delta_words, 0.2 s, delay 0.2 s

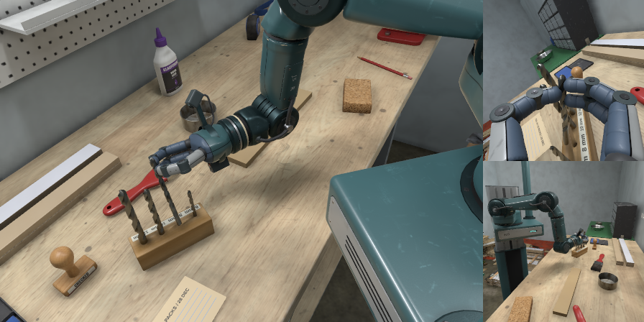R -161 357 376, -83 0 -55, -50 43 75, 2, tips 0 -9 107, 10 7 108, -10 7 109. Camera 494, -5 68 73, 100 8 0

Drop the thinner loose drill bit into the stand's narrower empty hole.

R left 2 down 4 away 2 tipaway 0 close 2t500510494i500493496m500492496
